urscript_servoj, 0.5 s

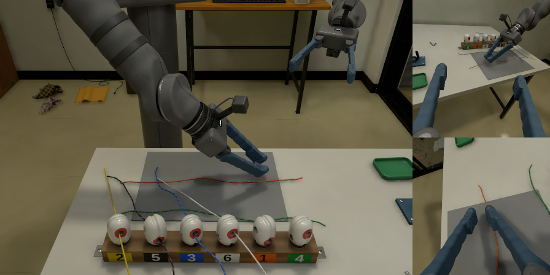R joints 96 2 -146 72 29 24 -106, 602 115 44, 12 72 -69, 94 -30 -16, 16. L joints 112 101 -146 119 0 24 -132, 444 334 161, 68 -68 -27, -71 -71 0, 124. Camera 1130 -154 520, -79 23 -57, 28 96 0
servoj([1.6816, 0.0272, -2.5403, 1.2524, 0.5010, 0.4119, -1.8550]) # right
rq_move(221) # right
servoj([1.9617, 1.7650, -2.5561, 2.0825, -0.0008, 0.4242, -2.3024]) # left
rq_move(0) # left

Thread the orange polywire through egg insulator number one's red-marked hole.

servoj([1.6184, 0.0387, -2.4973, 1.2086, 0.3882, 0.4097, -1.8041]) # right
servoj([1.9633, 1.7651, -2.5579, 2.0821, -0.0001, 0.4248, -2.3042]) # left
